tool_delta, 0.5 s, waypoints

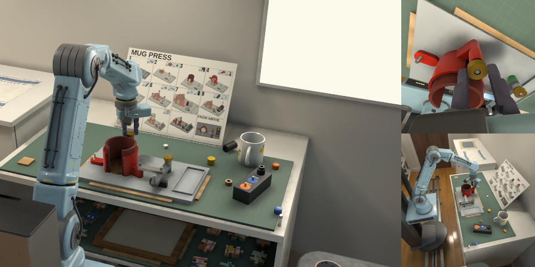R -196 782 1492, 1 100 -1, 92 0 38, 26. Base. Camera 1762, 2 46 89, 100 -5 0

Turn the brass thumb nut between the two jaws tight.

R512506500500500619495 B500500500
